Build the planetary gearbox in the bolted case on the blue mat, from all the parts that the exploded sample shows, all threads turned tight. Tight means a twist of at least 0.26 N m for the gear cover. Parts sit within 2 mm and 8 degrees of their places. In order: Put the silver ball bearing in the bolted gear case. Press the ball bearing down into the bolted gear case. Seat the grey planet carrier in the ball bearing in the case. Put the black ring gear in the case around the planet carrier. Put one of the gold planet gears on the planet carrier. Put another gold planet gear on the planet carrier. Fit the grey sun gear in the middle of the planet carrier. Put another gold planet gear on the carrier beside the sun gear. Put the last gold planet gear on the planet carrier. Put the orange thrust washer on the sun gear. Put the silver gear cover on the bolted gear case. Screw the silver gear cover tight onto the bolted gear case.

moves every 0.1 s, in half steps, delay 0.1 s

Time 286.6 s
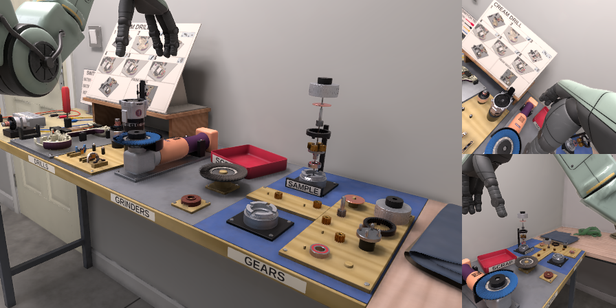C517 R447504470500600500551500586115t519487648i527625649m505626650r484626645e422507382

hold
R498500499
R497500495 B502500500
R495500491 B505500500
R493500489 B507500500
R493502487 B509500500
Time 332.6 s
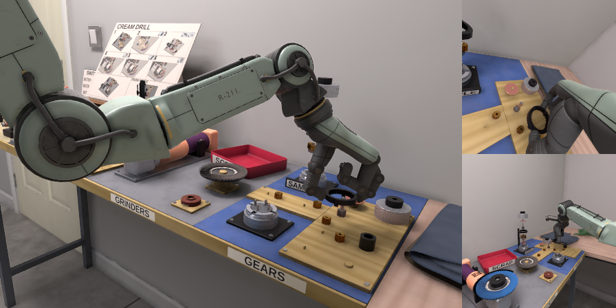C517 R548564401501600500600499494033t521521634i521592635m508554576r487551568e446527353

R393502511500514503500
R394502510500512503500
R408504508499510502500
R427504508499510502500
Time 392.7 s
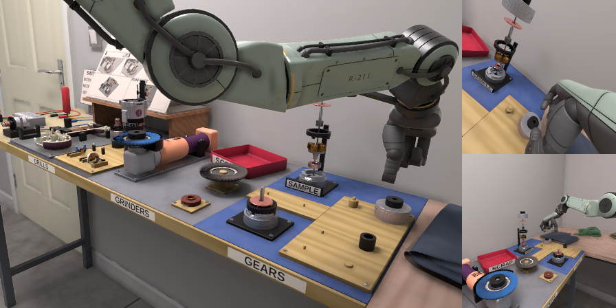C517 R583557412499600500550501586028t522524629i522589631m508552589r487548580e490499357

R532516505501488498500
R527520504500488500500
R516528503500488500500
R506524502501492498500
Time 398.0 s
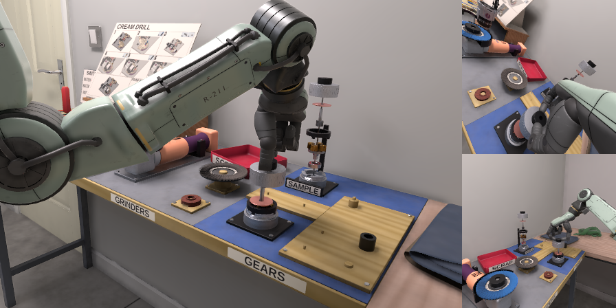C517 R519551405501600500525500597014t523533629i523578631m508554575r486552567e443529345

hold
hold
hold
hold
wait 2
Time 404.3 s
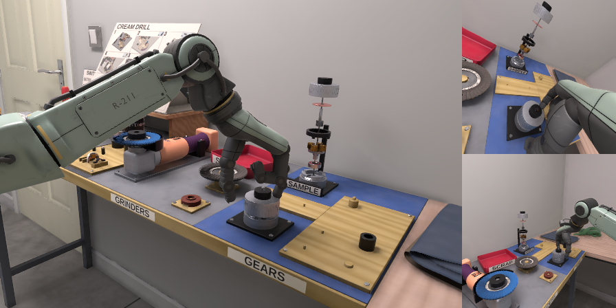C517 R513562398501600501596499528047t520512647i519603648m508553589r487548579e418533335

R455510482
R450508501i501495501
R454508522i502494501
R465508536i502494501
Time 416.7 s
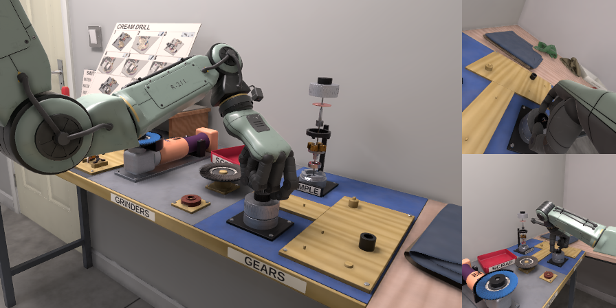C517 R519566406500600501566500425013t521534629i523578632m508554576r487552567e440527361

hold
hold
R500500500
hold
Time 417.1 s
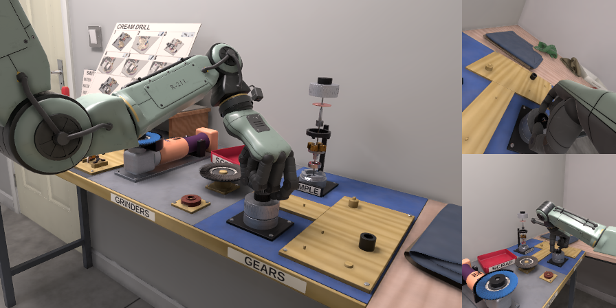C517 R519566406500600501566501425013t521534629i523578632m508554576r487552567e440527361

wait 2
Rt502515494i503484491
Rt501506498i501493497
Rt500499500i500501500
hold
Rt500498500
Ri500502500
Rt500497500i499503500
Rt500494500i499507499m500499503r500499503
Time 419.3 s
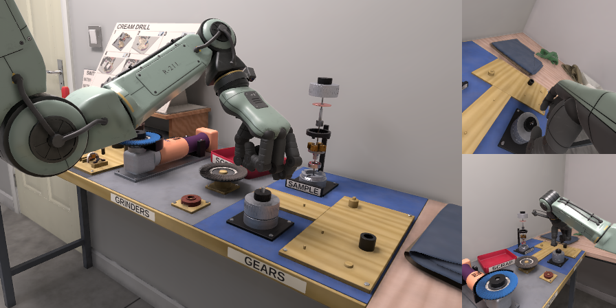C517 R517553404501600500577500436024t522526629i522586631m508552589r487548580e438528359

R476460486499468502500
R479466485500474500500
R482476488500480500500
R489488494
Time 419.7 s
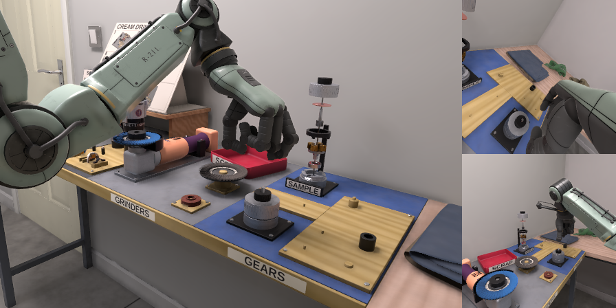C517 R512544401500600500589500454024t522526629i522586631m508552589r487548580e434530354

R497498497499496502500
R500500500
hold
hold
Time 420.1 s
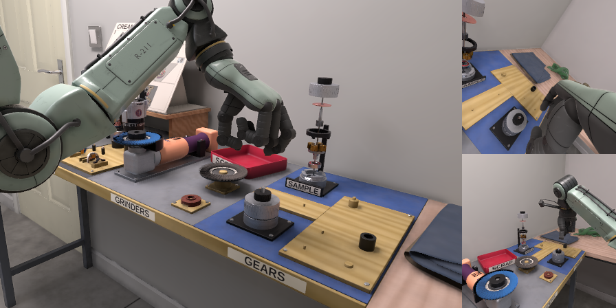C517 R511544400500600499590500457024t522526629i522586631m508552589r487548580e434530353

hold
hold
hold
hold
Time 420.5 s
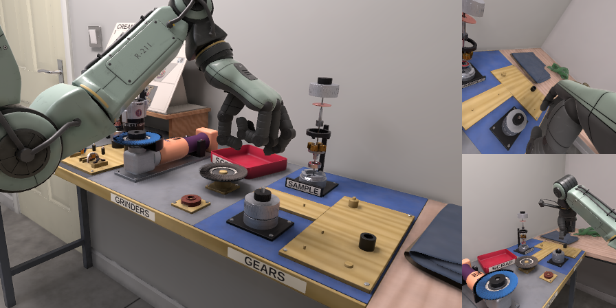C517 R511544400500600499590500457024t522526629i522586631m508552589r487548580e434530353

hold
hold
hold
hold
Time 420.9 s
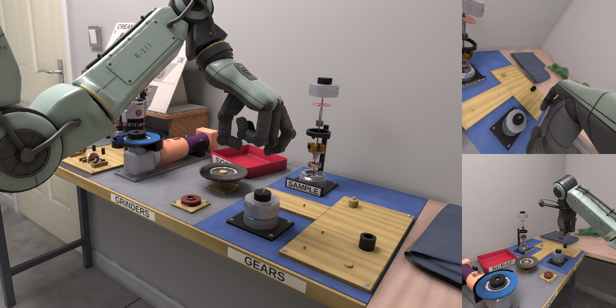C517 R511544400500600499590500457024t522526629i522586631m508552589r487548580e434530353

hold
hold
hold
hold
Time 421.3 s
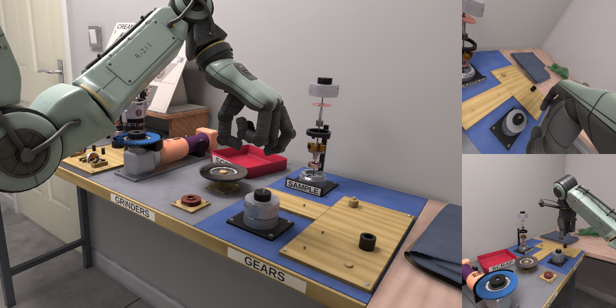C517 R511544400500600499590500457024t522526629i522586631m508552589r487548580e434530353

done
